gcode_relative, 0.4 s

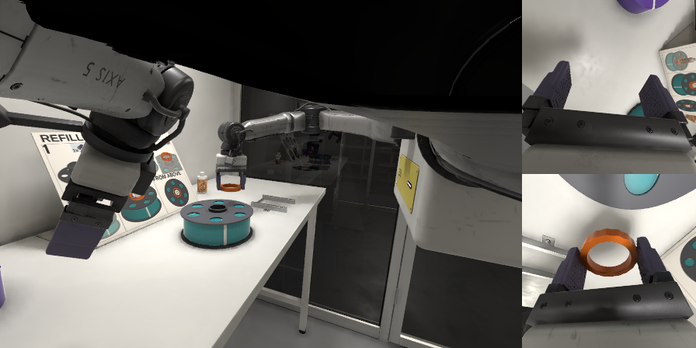R 562 -203 102, 1 0 -100, 80 61 0, 69. L 466 321 190, 53 11 -84, 68 -65 34, 94. Base. Camera 160 498 304, 38 -90 -19, -92 -39 4

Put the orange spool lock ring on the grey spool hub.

T1 G91 G1 X-14.7 Y48.9 Z10.3 A0.0 B0.3 C36.3 S58.6
